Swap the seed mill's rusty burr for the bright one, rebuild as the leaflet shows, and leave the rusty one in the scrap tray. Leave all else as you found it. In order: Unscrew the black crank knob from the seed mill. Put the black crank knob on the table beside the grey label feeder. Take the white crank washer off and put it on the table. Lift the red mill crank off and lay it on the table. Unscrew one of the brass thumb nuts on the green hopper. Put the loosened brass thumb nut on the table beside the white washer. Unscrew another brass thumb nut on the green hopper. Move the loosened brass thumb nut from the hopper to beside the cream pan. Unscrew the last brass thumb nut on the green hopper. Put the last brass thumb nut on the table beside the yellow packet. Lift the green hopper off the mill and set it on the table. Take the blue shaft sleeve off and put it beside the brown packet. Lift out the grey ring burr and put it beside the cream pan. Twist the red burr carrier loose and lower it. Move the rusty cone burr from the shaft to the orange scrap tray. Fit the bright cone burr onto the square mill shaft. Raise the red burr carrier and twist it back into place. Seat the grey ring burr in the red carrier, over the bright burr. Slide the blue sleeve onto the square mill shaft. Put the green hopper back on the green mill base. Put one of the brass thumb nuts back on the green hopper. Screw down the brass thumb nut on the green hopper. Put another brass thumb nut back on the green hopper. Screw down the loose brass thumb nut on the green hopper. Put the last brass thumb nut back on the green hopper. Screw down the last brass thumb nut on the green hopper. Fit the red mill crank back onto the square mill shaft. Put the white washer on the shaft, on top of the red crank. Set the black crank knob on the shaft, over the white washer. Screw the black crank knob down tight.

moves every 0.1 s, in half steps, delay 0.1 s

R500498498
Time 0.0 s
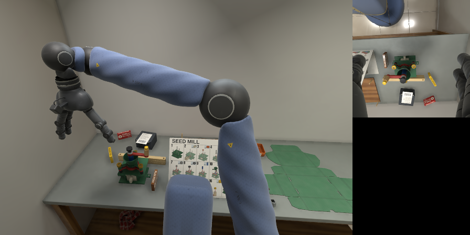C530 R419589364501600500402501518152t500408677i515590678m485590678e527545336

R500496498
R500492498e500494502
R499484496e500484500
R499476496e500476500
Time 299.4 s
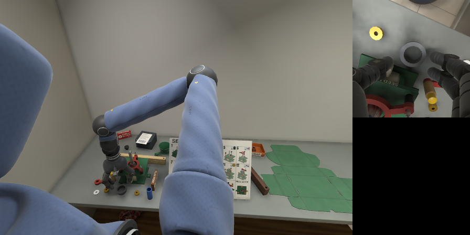C530 R425685386501600499403500475061t500457677i515541678m485541678e521552396

hold
R498500498
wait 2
R498504498t500505500i500495500m500495500
R496512499
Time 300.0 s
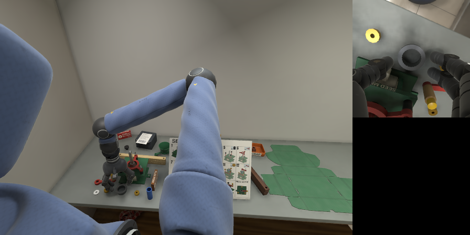C530 R425686385501600499403500475061t500457677i515541678m485541678e521554397

R496516499t500506500i500495500m500495500
R496516499t500506500i500495500m500495500
R498514498t500505498i500496499m500496499
R498510498t500516495i500487497m500488497
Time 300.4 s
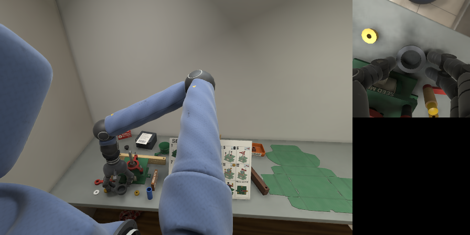C530 R424690385501600499403500475048t500464677i515535678m485535678e520557397

Rt500504499i500497499m500497499
Rt500510498i500492499m500492499
Rt500492503i500505502m500504502
Rt500493502i500504501
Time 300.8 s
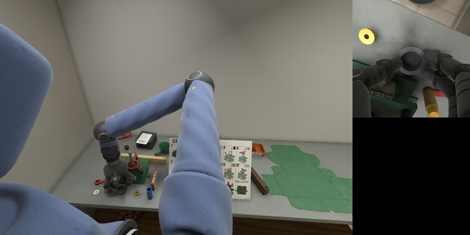C530 R424691385501600499403500475033t500473675i515528677m485528677e520557398

Rt500502500i500498500m500498500
Rt500521493i500483495m500484495
Rt500537484i500471490m500472490
Rt500536482i500471489m500471489
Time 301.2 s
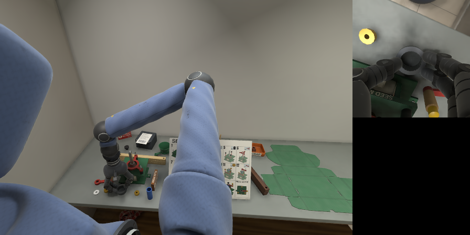C530 R424691385501600499403500475032t500473675i515528677m485528677e520557398

hold
R500494498
R500490498
R498482498
R496474499
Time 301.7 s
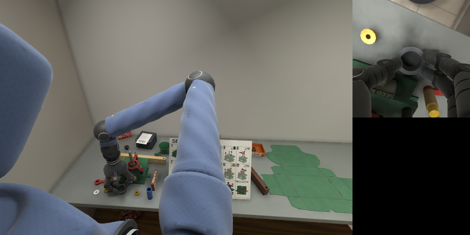C530 R425689385500600499403500475032t500473675i515527677m485528677e520556397

R498472498
R498478498e501480496
R498486498e502488498
hold
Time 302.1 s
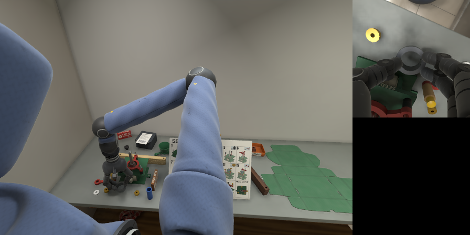C530 R425684385501600499403500475032t500473675i515527677m485528677e521552396

hold
hold
R498486502500504500500
R501472506500506500500
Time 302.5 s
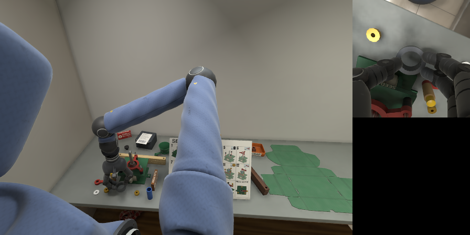C530 R425684386500600499403500476032t500473675i515527677m485528677e521552396

R504454511500508500500
R505438517500512500500
R508420523500518500500e525450481
R509408529500520500500e528442476
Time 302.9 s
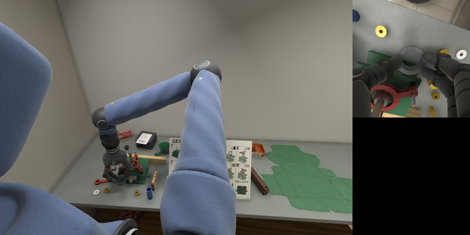C530 R426671390500600499401500485032t500473675i515527677m485528677e526543393

R512402532500520500500e532442474
R515400534500522500500e532448474
R513402534500522500500e528450474
R513404538498520500500e521446472
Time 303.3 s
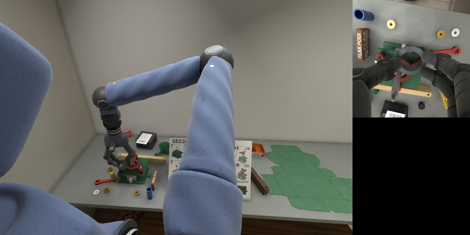C530 R430649398499600499400499502032t500473675i515527677m485528677e533530387

R516422542498520498500e510430466
R517444546500518500500e504440469
R517478548502514500500e508478486
R516514542500512500500e509514504
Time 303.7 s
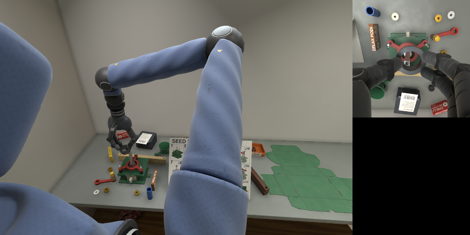C530 R434637408499600498401500515032t500473675i515527677m485528677e535519381

R509546529
R505570513502502500500
R498580500
R497578496e494552523
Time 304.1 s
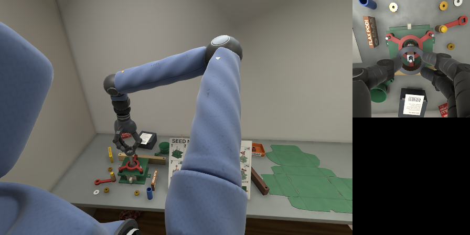C530 R436651412499600498402499519032t500473675i515527677m485528677e535529386

R497564496e493540518
R498544498
R500528498
R498518498
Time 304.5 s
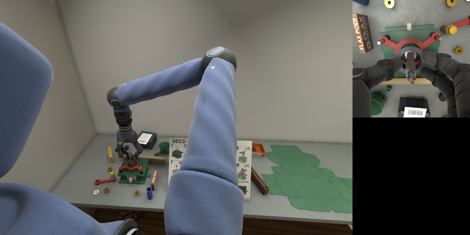C530 R436663412499600499402499519032t500473675i515527677m485528677e534536389

R497506496
hold
R498496498
hold
R498498498
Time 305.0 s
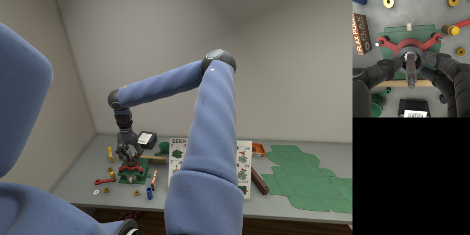C530 R436664412499600499402499519032t500473675i515527677m485528677e534536389

R498506498
R498514498498500500500
R498516498
R500512498
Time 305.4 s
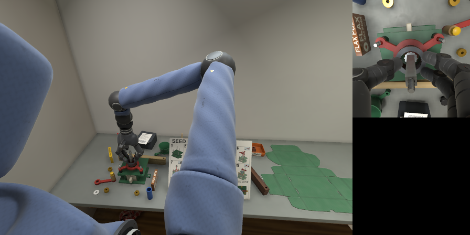C530 R436667412499600498402499519032t500473675i515527677m485528677e534539390

R498508498
R498506498
hold
hold
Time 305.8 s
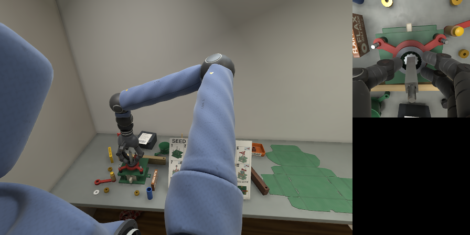C530 R436669412499600498402499519032t500473675i515527677m485528677e534540390

hold
R498502498
R498508498
R498508498
R498504498
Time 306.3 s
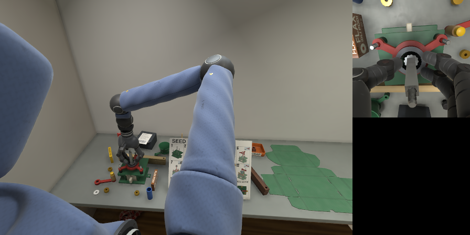C530 R436671412499600498402499519032t500473675i515527677m485528677e534541391

hold
R498500498
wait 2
Rt500532485i500473490m500473490
Rt500518493i500485495m500485495
Rt500499500i500500499m500499499
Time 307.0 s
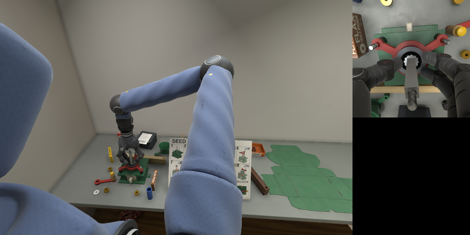C530 R436671412499600498402499519032t500473675i515528678m485528678e533542391

Rt500493502i500505501m500505501
Rt500491502i500506501
Rt500490502m500506501
Rt500491501i500502500m500502500
Rt500494501
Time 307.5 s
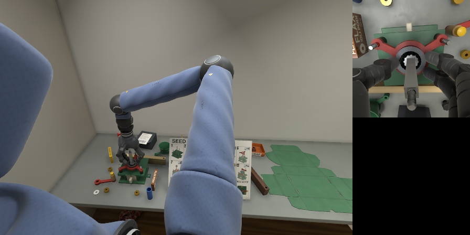C530 R436671412499600498402499519046t500464677i515533678m485533678e533542391

R498496498
R498490498t500502500
R498478498t500504500e503486495
R497464496t500504499e502474491
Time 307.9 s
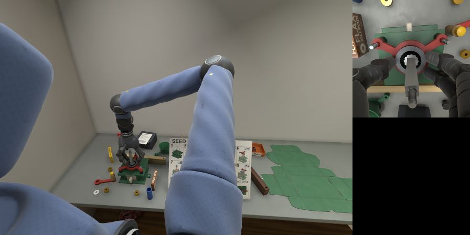C530 R436669412499600498402499519046t500464677i515532678m485533678e534540390

R497444496e506466487
R498424498e509458482
R500412498e510450478
R501408494e510448476
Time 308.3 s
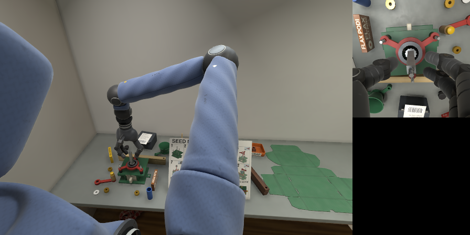C530 R436654412499600498402499519044t500466676i515532678m485533678e535530386

R507420484e518454474
R519444470500498500500
R534478453500494498500
R547508438500492498500
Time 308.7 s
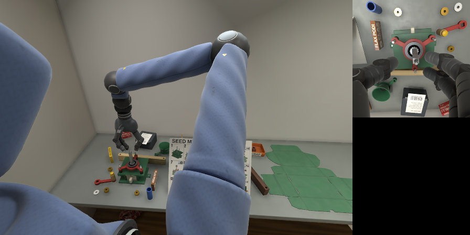C530 R441642406499600499401499517044t500466676i515532678m485533678e542522380

R550538432500492498500
R547562436500490498500e544532498
R543574439500490498500e539540503
R541576439500490498500e538546505
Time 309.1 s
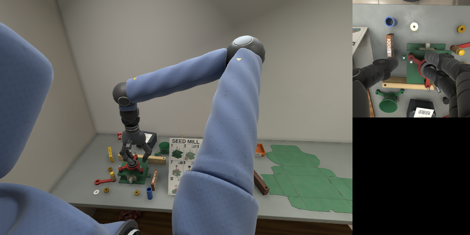C530 R452654391500600499400500509044t500466676i515532678m485533678e552528379

R542574441500492498500e536548506
R539570446500492498500e534546506
R530556456500492500500e527540503
R524542465
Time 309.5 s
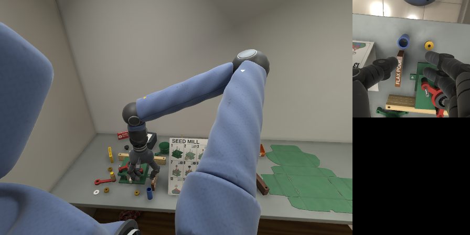C530 R461670380500600499400500503044t500466676i515532678m485533678e558537381

R516528475500498498500
R509516484500498498500
R502508491
R499502496500498500500
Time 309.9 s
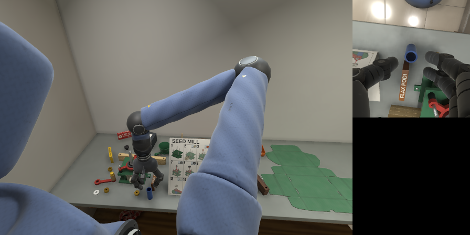C530 R464674376501600499400501502044t500466676i515532678m485533678e559541381

hold
hold
R498510498
R498524498t500506499i500495499m500495499
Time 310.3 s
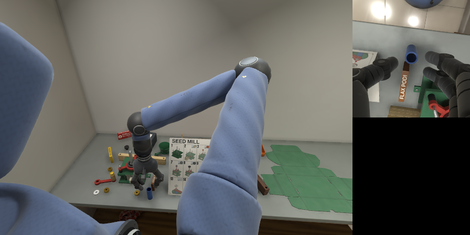C530 R464676376500600499400500501044t500466676i515532678m485533678e559542381

R498534500t500502500i500498500m500498500
R498538500t500508498i500493498m500493498
R500532498t500499501i500501501m500500501
R499520496e501516504
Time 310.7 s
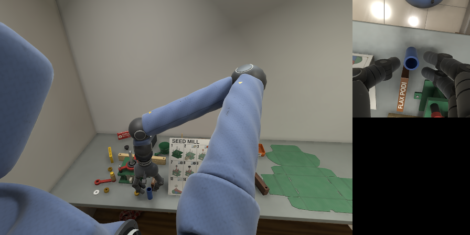C530 R464684376500600499400501501034t500472675i515528677m485528677e559549384

R497508496i500503501m500503501e498504500
Rm500501500
hold
hold
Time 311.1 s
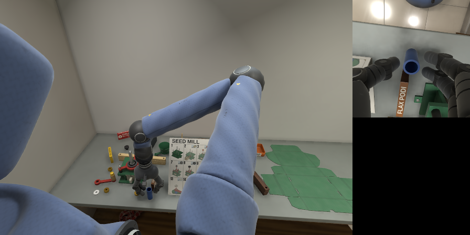C530 R464685376501600499400501501039t500468677i515531678m485530678e558549384

Rt500505500i500495500m500496500
Rm500495500
Rt500506500i500495500m500495500
Rt500506500i500495500m500495500
Rt500505500i500495500m500495500
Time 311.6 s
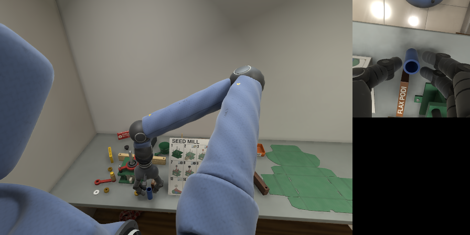C530 R464685376501600499400501501029t500474677i515526678m485526678e558549384

Rt500505500i500495500m500495500
Rt500505500i500495500m500495500
Rt500505500i500495500m500495500
Rt500501500i500499500m500495500
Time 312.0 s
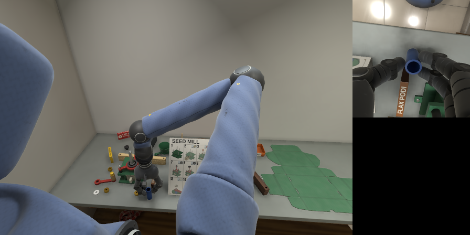C530 R464685376501600499400501501019t500479677i515521678m485521678e558549384

Rt500505498i500497499m500497499
Rt500509496i500494497m500494497
Rt500512495i500492497m500494497
Rt500509497i500494498m500495498
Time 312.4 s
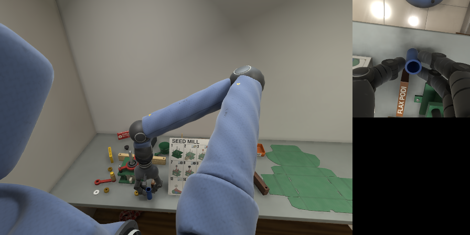C530 R464685376501600499400501501017t500480677i515520678m485519678e558549384

R498494498i500493498m500494498
R498488498
R498480498m500493498
R498474498
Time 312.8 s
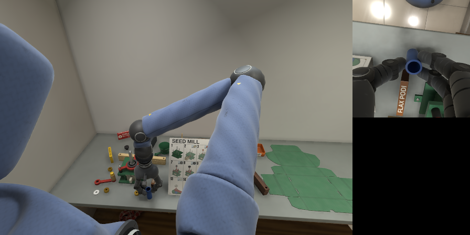C530 R464683376500600499400500501016t500481677i515520678m485519678e559547383

R498474498t500509497
R498476498i500492498
hold
Rt500510496
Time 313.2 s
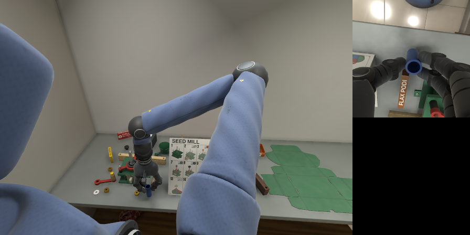C530 R464678376500600499400500501016t500481677i515520678m485519678e559544382

Ri500492497m500492497
hold
R498496498i500491497
R496486501t500511496
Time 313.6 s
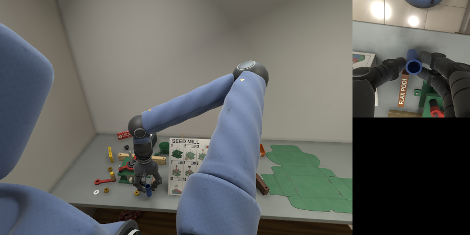C530 R464678376500600499400500501016t500481676i515520678m485519678e559544382

R494474501500502500500
R493458503
R490442510m500491497e505458483
R482432522500502500500i500490497e497450482
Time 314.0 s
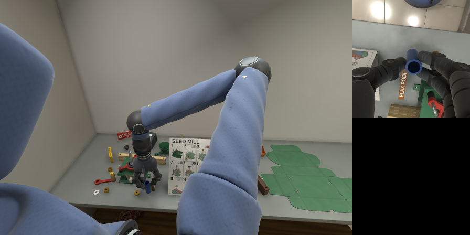C530 R463670378500600499400500502016t500481676i515520678m485519678e559538380

R470426534e489450486
R459426544498502500500
R455430553
R452432558500502500500
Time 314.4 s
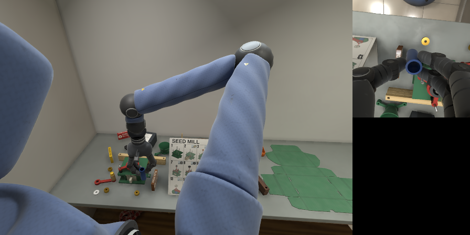C530 R455654387500600498400500503016t500481676i515520678m485519678e554527378

R454432558500504502500
R453432556e465466496
R454436556500502500500e459462498
R455444551502502500500
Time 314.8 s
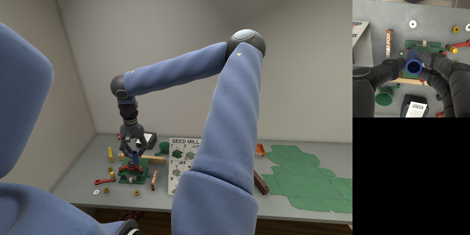C530 R445640401499600498400499505016t500481676i515520678m485519678e546519377

R460458546502502500500
R469476538
R475490531500502502500
R481498520
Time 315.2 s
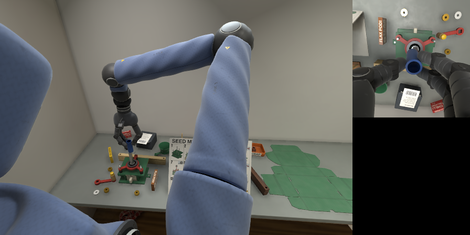C530 R438634410499600498400499507016t500481676i515520678m485519678e539517379

R488500512
hold
R496498499
hold
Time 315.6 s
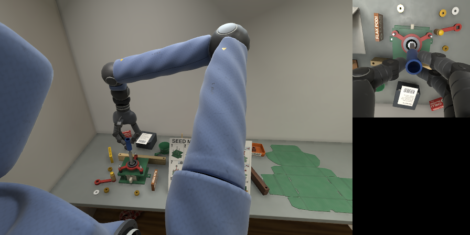C530 R437634412499600498400499507016t500481676i515520678m485519678e537517379

hold
R496506501
R496516501500500502500
R496520501
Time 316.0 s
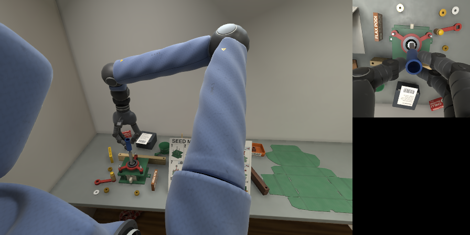C530 R437636412498600498400498507016t500481676i515520678m485519678e537519380

R498518498
R498514498
R498512498
R498508498
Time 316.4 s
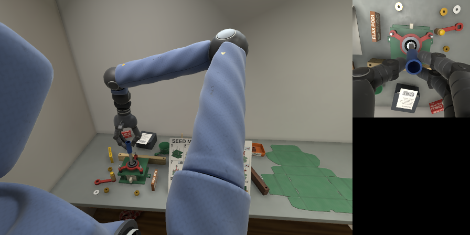C530 R437640412498600498400498507016t500481676i515520678m485519678e538522382

R497506496
Re498500500
hold
hold
